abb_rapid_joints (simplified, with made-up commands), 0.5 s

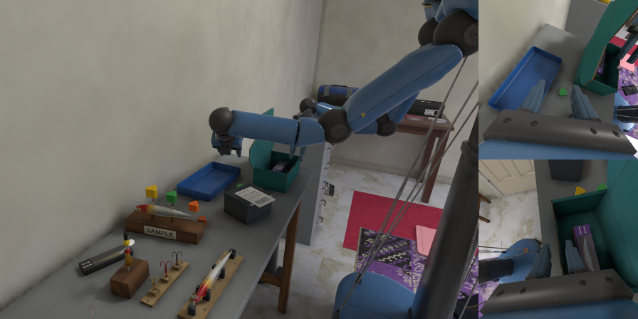R joints -13 11 95 36 -95 110, 498 29 948, 0 60 -80, 100 0 0, 30. L joints 19 41 55 46 -98 91, 683 263 1013, 18 -70 -69, -97 -25 0, 51. Torso joints 757. Base. Camera 262 1198 1402, 35 -86 -38, -92 -40 4
T_ROB_R: MoveAbsJ [-13.4,11.1,95.2,36.2,-94.7,110.2], v10, fine, tool0;
T_ROB_R: g_MoveTo 30.2;
T_ROB_L: MoveAbsJ [18.9,41.4,55.1,46.3,-97.6,91.3], v10, fine, tool0;
T_ROB_L: g_MoveTo 51.3;
Set_torso [756.6];
Set_base [0.0,0.0,0.0];

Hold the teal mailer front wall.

T_ROB_R: MoveAbsJ [-13.2,11.2,95.1,36.2,-94.9,110.0], v10, fine, tool0;
T_ROB_L: MoveAbsJ [18.6,41.3,55.2,46.3,-97.4,91.5], v10, fine, tool0;
Set_base [0.1,0.2,0.0];
